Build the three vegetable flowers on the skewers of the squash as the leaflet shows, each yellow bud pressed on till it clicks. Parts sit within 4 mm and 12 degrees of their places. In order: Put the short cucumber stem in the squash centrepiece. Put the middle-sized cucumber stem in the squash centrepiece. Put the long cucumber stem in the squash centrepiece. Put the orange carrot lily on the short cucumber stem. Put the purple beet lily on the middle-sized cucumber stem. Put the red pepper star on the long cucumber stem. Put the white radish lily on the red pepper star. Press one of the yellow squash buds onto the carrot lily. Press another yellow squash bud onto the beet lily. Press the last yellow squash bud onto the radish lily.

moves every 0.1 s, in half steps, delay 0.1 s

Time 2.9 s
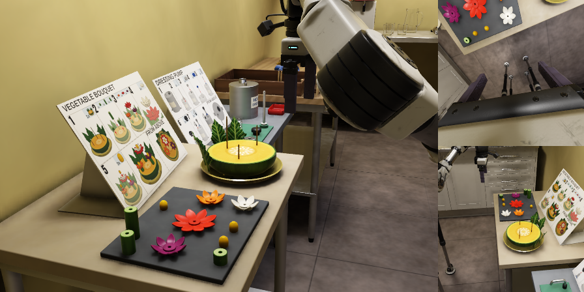C520 R539556455499600499546501589110e542526369

hold
B505499500
B518497500
B531495500
B537494500
B531495500
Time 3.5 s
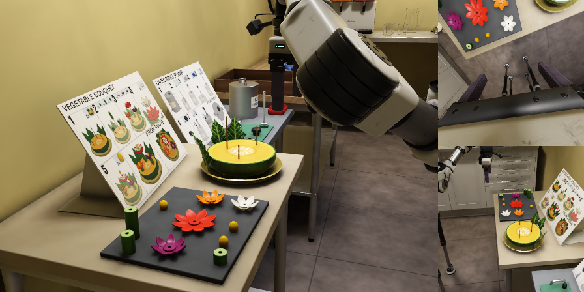C520 R532556460499600499546501589110e537526374

B515497500
hold
hold
hold
hold
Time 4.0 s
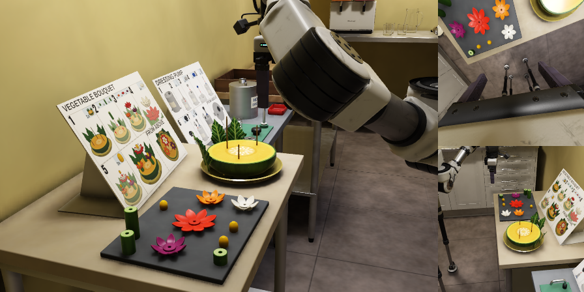C520 R527556464499600499546501589110e530526379

hold
hold
R488518481500502500460
R474540461500504500460
R465554447500506500460e514548448
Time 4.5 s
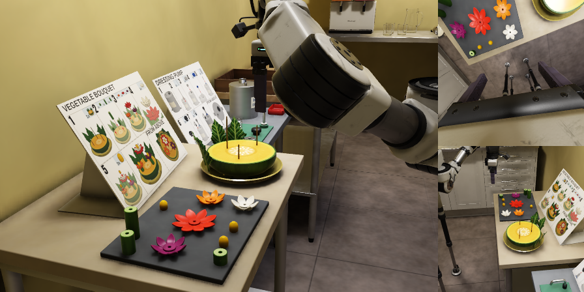C520 R525559461499600499547501588110e530528377

R460560440500508500500e534532440
R459562437500508500460e543526438
R457562437500506500460e551516440
R457562437500506500471e544524449
R457562435500508500500e533544454
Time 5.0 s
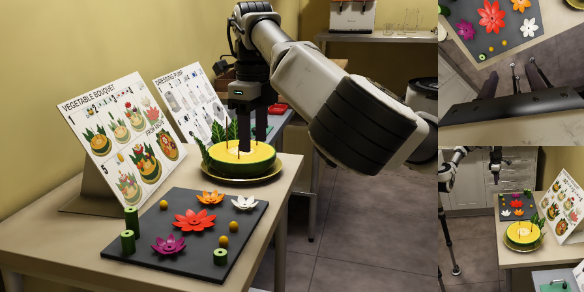C520 R514576445500600500553500585050e539537362

R457564435500508500500e526556459
R457564435500506502500e527554463
R459564437500508502500e528550467
R460564440500508502500
R468566452500506500500
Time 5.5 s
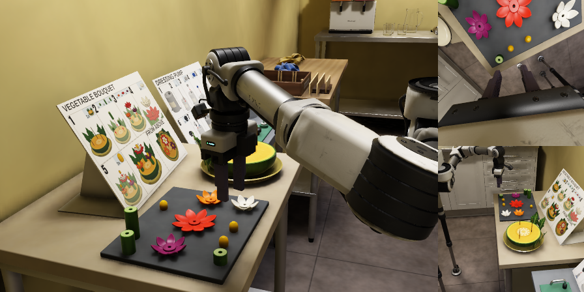C520 R502595426500600500560500580042e548553350

R477568464
R486562478
R492552490500500502500
R497530497
R500510500
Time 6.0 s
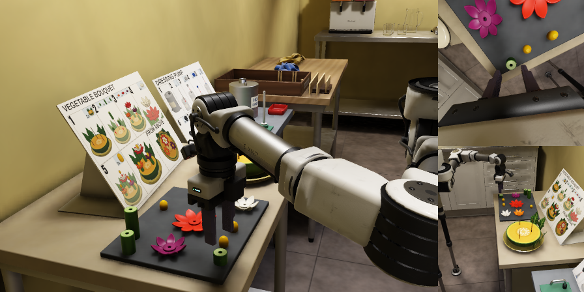C520 R498610420500600500561500579042e551562347

hold
hold
hold
R500524502
R499550504
R499556504
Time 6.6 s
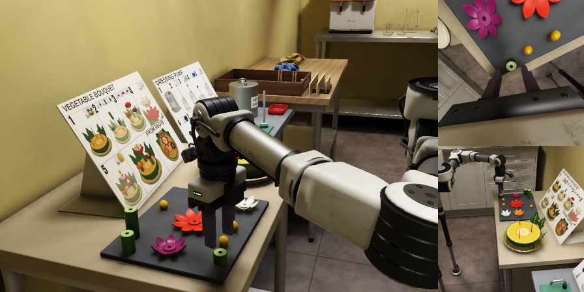C520 R498613421500600500561500579042e551564347

R500546502
R502528502
hold
hold
hold
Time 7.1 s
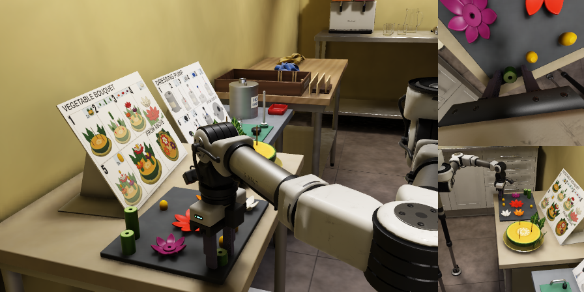C520 R499622421500600500561500579042e551567347

R498500500500500500460
R500500500500500500460
R500500500500500500460
hold
R500500500500500500465
hold
R501482504
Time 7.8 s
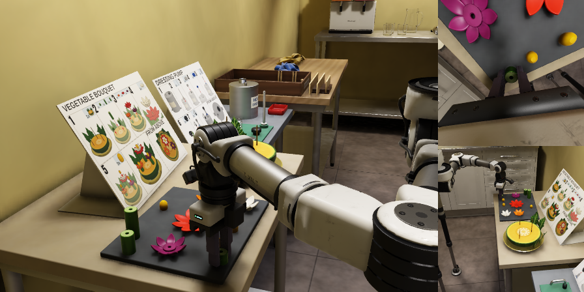C520 R499622421500600500561500579025e551567347

R501452513
R506438536
R511446570
R512458593
R513470604
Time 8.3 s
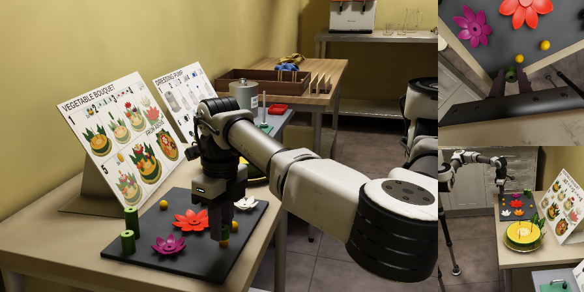C520 R500610430500600500561500579024e545561351

R515476606
R515476606500500498500
R513476605
R513476605
R515476606
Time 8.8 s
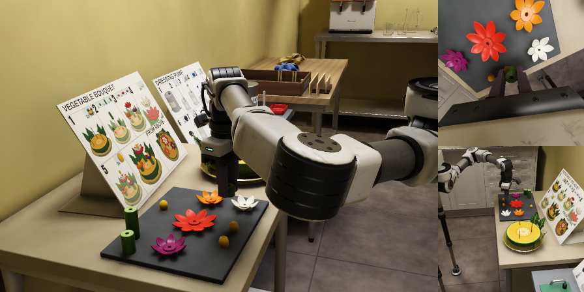C520 R504603458500600499561500579024e525554371

R515476606
R515476606
R513476605
R513476605
R515478604
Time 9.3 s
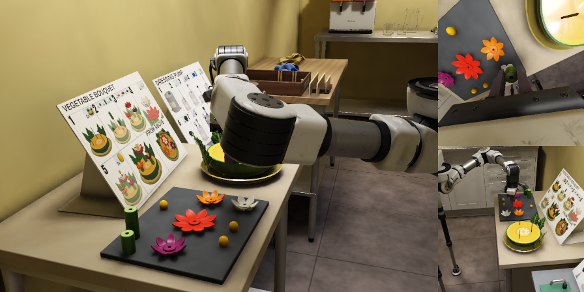C520 R507597487500600499561500579024e512547397

R515478604
R513476605
R512486591
R510506566502500500500
R504514538
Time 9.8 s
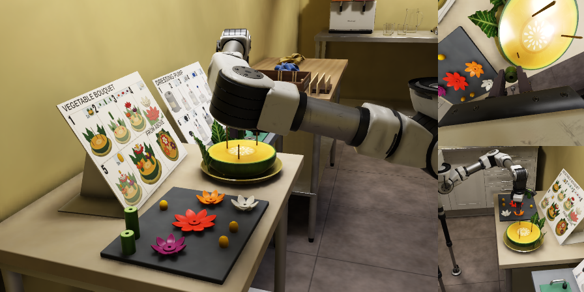C520 R512591517500600499561501579024e509543428

R501508515
hold
hold
R498500500
hold
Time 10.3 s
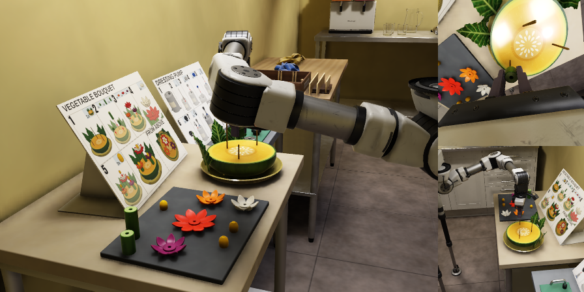C520 R512593520500600500561500579024e509544429

hold
hold
R498516500
R496532499500500502500
R496534499
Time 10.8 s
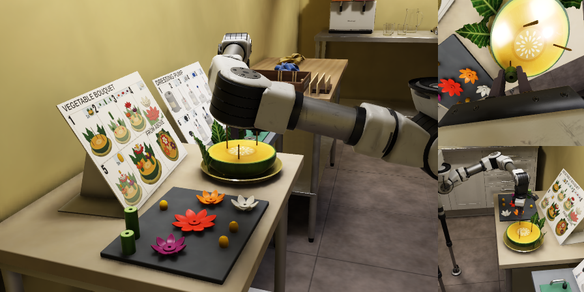C520 R512595520500600500561500579024e509545429

R498530500500500502500
R500540500
R500550500
R498546500
R500534500
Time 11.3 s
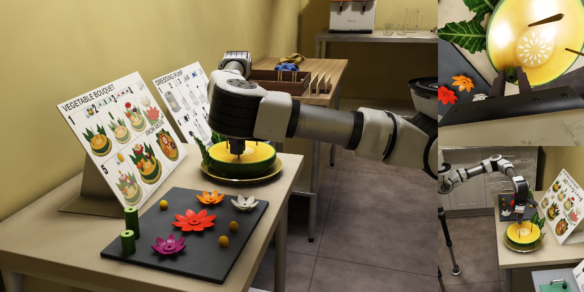C520 R511606520499600500561501579024e508549429

R500518500
R500506500
hold
hold
R500502500500500500514
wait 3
